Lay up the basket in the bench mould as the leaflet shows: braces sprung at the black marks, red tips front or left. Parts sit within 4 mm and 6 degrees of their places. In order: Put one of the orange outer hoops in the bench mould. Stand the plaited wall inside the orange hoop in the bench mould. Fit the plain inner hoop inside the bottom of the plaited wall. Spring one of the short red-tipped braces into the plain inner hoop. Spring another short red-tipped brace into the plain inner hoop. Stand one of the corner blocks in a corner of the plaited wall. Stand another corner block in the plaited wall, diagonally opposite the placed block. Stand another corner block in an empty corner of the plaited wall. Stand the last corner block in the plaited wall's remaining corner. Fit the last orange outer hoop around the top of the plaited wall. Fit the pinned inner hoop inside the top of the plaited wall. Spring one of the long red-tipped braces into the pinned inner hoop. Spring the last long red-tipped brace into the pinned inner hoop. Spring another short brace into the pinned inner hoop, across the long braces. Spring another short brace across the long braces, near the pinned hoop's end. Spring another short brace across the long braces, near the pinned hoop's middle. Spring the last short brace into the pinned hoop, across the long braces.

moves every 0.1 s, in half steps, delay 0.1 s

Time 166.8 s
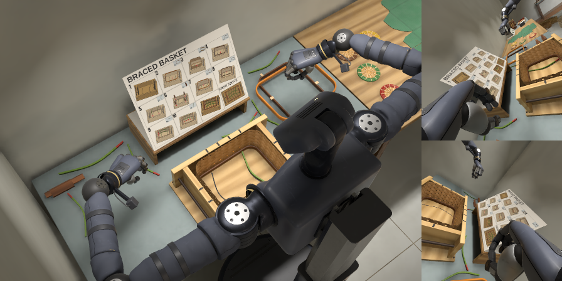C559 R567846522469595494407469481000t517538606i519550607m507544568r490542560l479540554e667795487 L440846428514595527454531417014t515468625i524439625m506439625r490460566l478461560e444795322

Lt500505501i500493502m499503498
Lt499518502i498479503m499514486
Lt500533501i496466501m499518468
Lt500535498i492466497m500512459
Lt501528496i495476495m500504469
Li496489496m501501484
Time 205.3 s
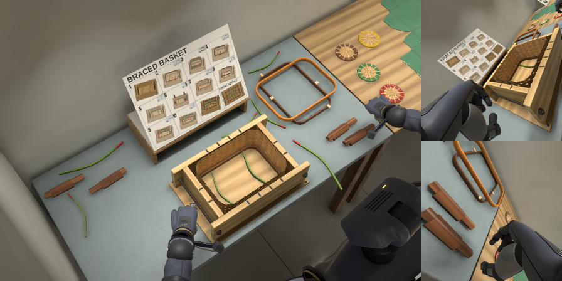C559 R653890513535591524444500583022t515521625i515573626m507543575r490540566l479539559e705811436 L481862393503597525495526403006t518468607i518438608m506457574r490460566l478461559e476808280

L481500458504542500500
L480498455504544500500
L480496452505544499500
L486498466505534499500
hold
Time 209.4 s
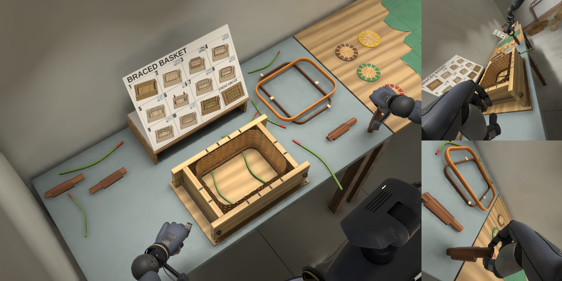C559 R652873512535591523444501583008t515530624i515563626m507544567r490542560l479540555e708810431 L476861380515595527454531417006t518468607i518438608m506457574r490460566l478461559e479811274

R500474500
hold
hold
hold
hold
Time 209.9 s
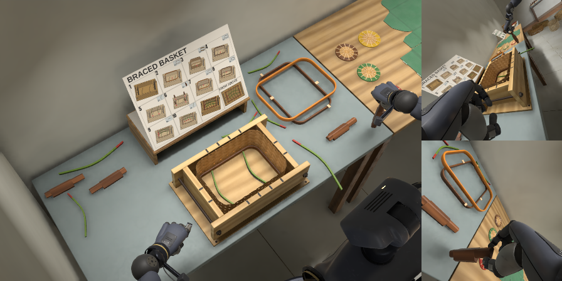C559 R652869512535591523444501583008t515530624i515563626m507544568r490541561l479540555e709810430 L476862380515595527454531416006t518468607i518438608m506457574r490460566l478461559e479811274

R493472496500490500500t501508498i501492497
R484444488500480500500t502513497i502487496r499500499
R469430474499464502500t502519494i503482493m500500498r499501498l500501498
R455430466499452502500t502518495i503483495m500500497r500500497
R450432463501446503500t502519494i503481494r500501497l500501498e509506485 Le500498500
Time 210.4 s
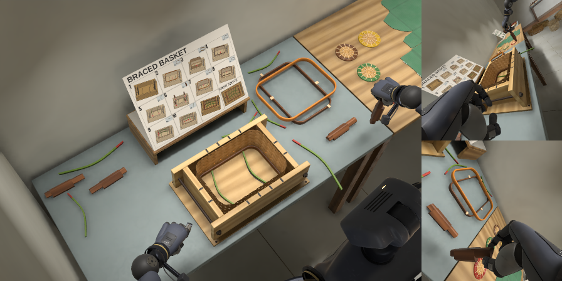C559 R647857509530591529429500571007t516530624i516562626m507544567r490542559l478541554e711810427 L476862380515595527454531416006t518468607i518438608m506457574r490460566l478461559e479811274

R447434460499446502500t502522492i503478492m500500497l500501498e502508492
R443438458498446503500t503525490i504474489m500501498r500501498
R442444457496446502500t503528489i505472488
R438450455497446501500t503531487i506469485m500501499
R434456455499444502500t504534485i507466483
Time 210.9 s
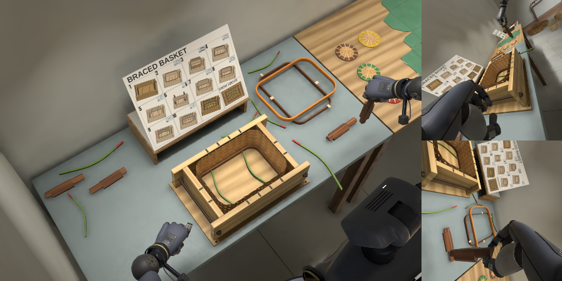C559 R632841498511592539404500528007t516531624i515562626m507545563r490543556l478542551e711810426 L476862380515595527454531416006t518468607i518438608m506457574r490460566l478461559e479810274

R430464453496444502500
R429472452496446502500
R427482451497446501500
R426490448497446501500
R425496450497446501500
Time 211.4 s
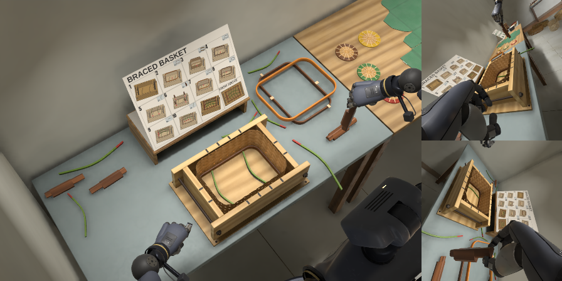C559 R612833485490592538403499477007t516531624i515561626m507545563r490543556l478542551e706809435 L476862380515595527454531416006t518468607i518438608m506457574r490460566l478461559e479810274

R425500450497446501500
R425500450497446501500t503531487i506469486l500500499
R425500450496446500500t503529488i506471487e442484553
R424500451497446498500t503531487i506469486
R424498451498446499500t504534485i507466483
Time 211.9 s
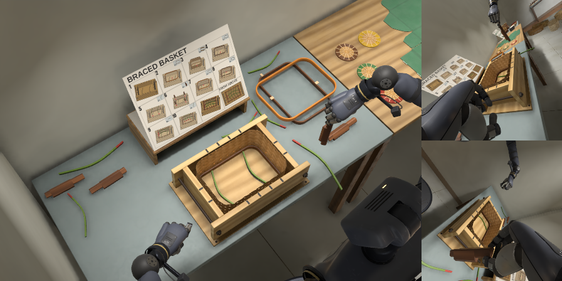C559 R591833470474593526426498433007t516531624i515562626m507545563r490543556l478542551e693806449 L476861380514595527454531416006t518468607i518438608m506457574r490460566l478461559e479810274

R425502450497446501500t503531487i506469486
R424502451497446501500t502528489i505472488
R424504451498446499500t502523492i504477491m500500499r499501499e404490547
R428510453498450499500t501516495i502483494
R447524468500462500500t502520493i503480492
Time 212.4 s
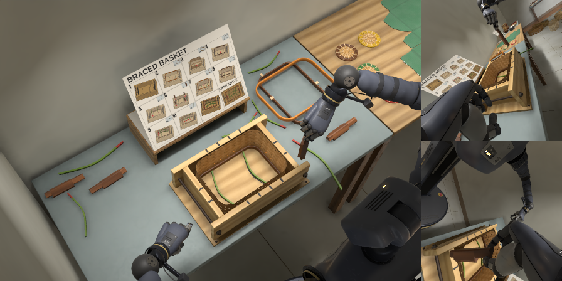C559 R571834456466594509468497405007t516531624i515562626m507545562r490543556l478542550e670804463 L476862380515595527454531416006t518468607i518438608m506457574r490460566l478461559e479810274

R471536482500476500500t502524492i504477491
R493526493500488500500t503527490i505473489
R501510498t502519494i503480493
Rt502517495i503483494
hold
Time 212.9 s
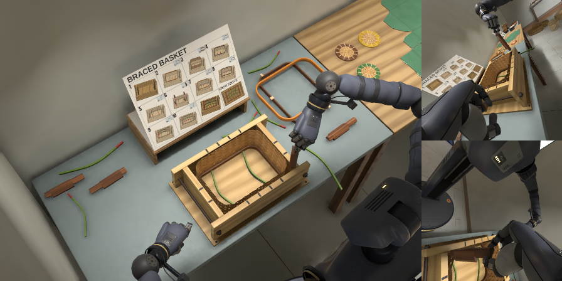C559 R565839452465594503483497401008t516531624i515562626m507545562r489544555l478542550e659805466 L476861380515595527454531416006t518468607i518438608m506457574r490460566l478461559e479810274

Rl502498502 L498500499
hold
Rl502498503
Rl501498503
Rl501498502
hold
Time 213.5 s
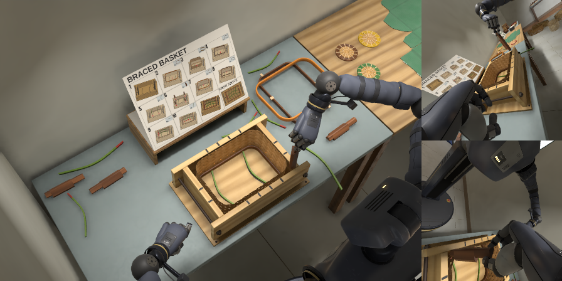C559 R565839452465594503483497402008t516530625i515562626m507545562r489544556l479539553e659805466 L476862380515595527454531416006t518468607i518438608m506457574r490460566l478461559e479810274

hold
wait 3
L514482516496504500500t500502500i500498500
L530468532492508498500
L551474555489510498500
L565490570487512499500e465464577
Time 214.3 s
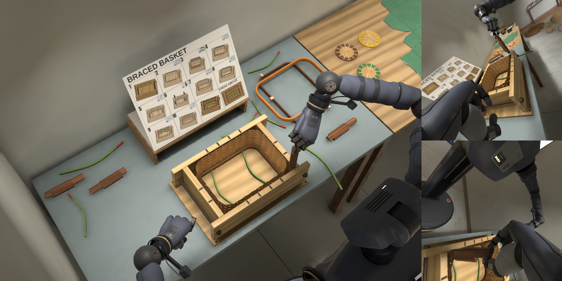C559 R565839452465594503483497402008t516530625i515562626m507545562r489543556l479538554e659805466 L480857384517596523452528417008t518470607i518436608m506457574r490460566l478461559e477809278

L574500578485512498500e463456595
L574502578488512497500e469460608
L574506578488512497500e476468612
L574506578487512499500e485468617
L574506578488512500500e494470618
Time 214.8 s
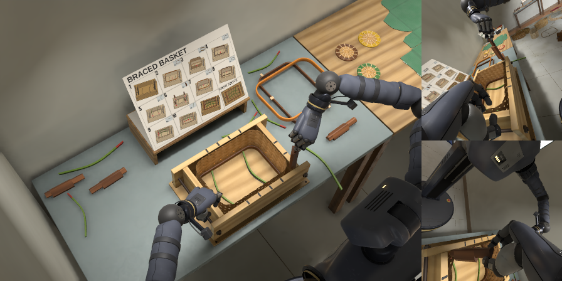C559 R565839452465594503483497402008t516530625i515562626m507545562r489543556l479538554e659805466 L499858405520598508443518420009t518470607i518436608m506457574r490460566l478461559e468799304

L575506576488512500500e504474620
L574506578488510500500e513480621
L574508578487510499500e522488621
L574508578487512499500e530496619
L574508578488512500500e534514612
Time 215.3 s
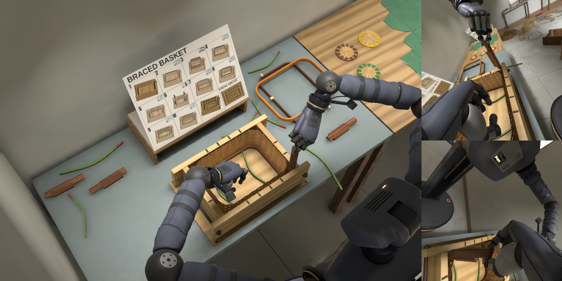C559 R565839452465594503483497402008t516530625i515562626m507545562r489543556l479538554e659805466 L519860426521598493434509425009t518470607i518436608m506457574r490460566l478461559e470793337

L575508576488512500500e542520608
L573510575488512500500e554518608
L572514574490512501500e563518604
L567516571490510501500e569522598
L552524553490508501500e557530572
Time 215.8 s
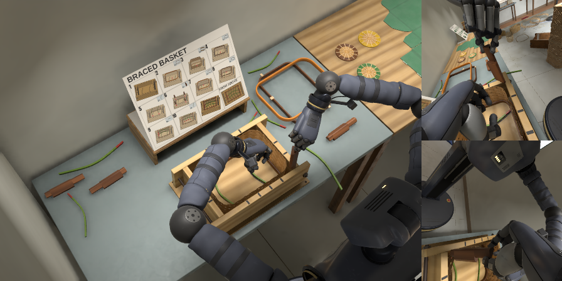C559 R565839452465594503483497402008t516530625i515562626m507545562r489543556l479538554e659805466 L538863446519596479426501433009t518470607i518436608m506457574r490460566l478461559e482797367

L532528531493506500500e537540546
L513520513497504501500e516528519
Le505512508
hold
hold
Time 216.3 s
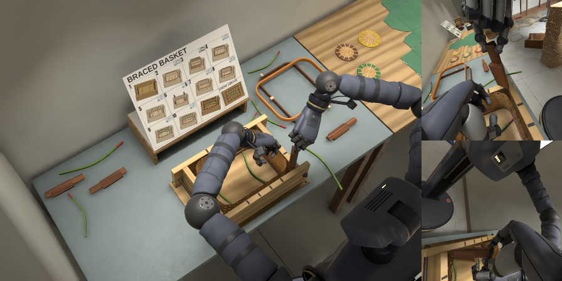C559 R565839452465594503483497402008t516530625i515562626m507545562r489543556l479538554e659805466 L544867452518595474423497436009t518470607i518436608m506457574r490460566l478461559e491804378

L499532502e499530502
Re500498500 L499566502e499556502
L498588499e506562506
L497592501502500501500
L500594500
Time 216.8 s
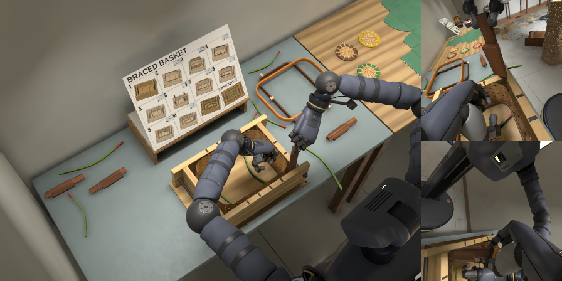C559 R565839452465594503483497402008t516530625i515562626m507545562r489543556l479538554e659805466 L544881452518595474423497436009t518470607i518436608m506457574r490460566l478461559e492813379

L500594500
L500590500502498501500e519552507
L500582500
L500566500
L501546498
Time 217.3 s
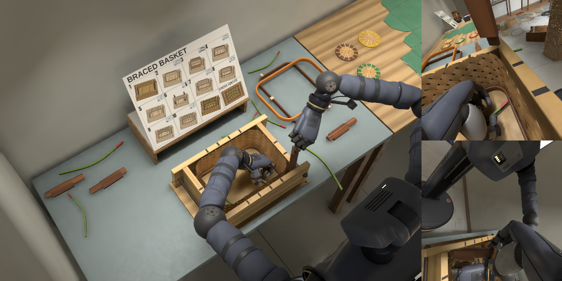C559 R565839452465594503483497402008t516530625i515562626m507545562r489543556l479538554e659805466 L544905452518595475424497436009t518470607i518436608m506457574r490460566l478461559e496828380

L500524500
L498508499
L495500497
L491500495
L491500495
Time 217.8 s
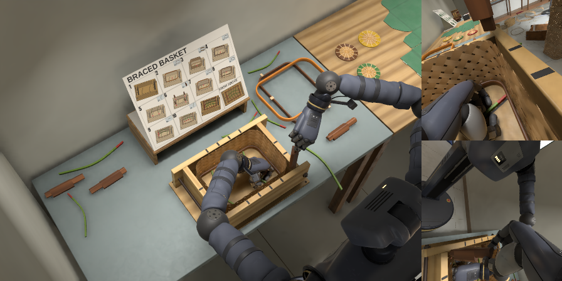C559 R565839452465594503483497402008t516530625i515562626m507545562r489543556l479538554e659805466 L544910452517595475424497435009t518470607i518436608m506457574r490460566l478461559e498833380

L491500495
hold
hold
L501500498i499500500
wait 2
L498500499
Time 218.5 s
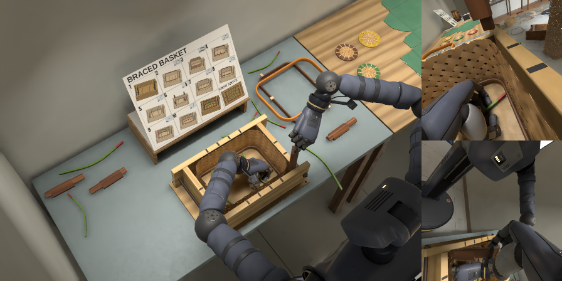C559 R565839452465594503483497402008t516530625i515562626m507545562r489543556l479538554e659805466 L542910451517595475424497435009t518470607i518436608m506457574r490460566l478461559e497833379

L497500498
L497500498
hold
Li500501500
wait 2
L502498501
L505492503
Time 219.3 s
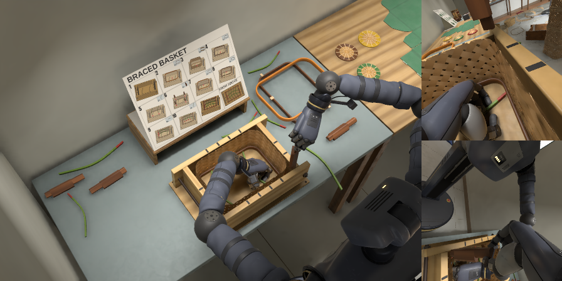C559 R565839452465594503483497402008t516530625i515562626m507545562r489543556l479538554e659805466 L542910451517595475424497435009t518470607i518436608m506457574r490460566l478461559e497833379

L505474503
L502454501e487464502
L500434500
L499422497
L499416497
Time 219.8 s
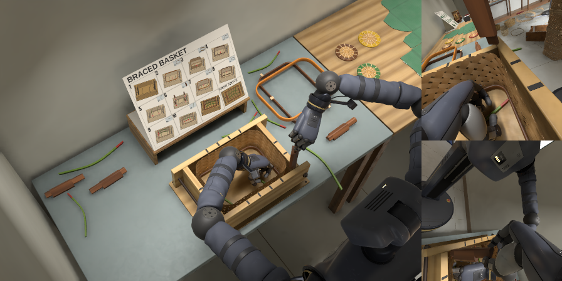C559 R565839452465594503483497402008t516530625i515562626m507545562r489543556l479538554e659805466 L543901451517595475424497435009t518470607i518436608m506457574r490460566l478461559e494826379

L498414499e485446498
L500414500e487444494
L501416498e488450493
L499416497e491452492
L493418496e490452489
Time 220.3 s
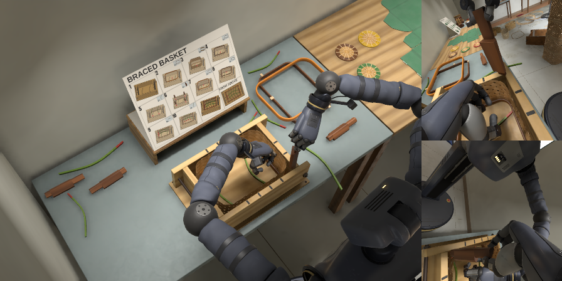C559 R565839452465594503483497402008t516530625i515562626m507545562r489543556l479538554e659805466 L542878451517595476424497435009t518470607i518436608m506457574r490460566l478461559e490812377

L475430475505496499500e466458460
L455448451511490497500e442464427
L435468430513486498500e429476401
L425486419514486499500e432488388
L424494418514488499500e441496382
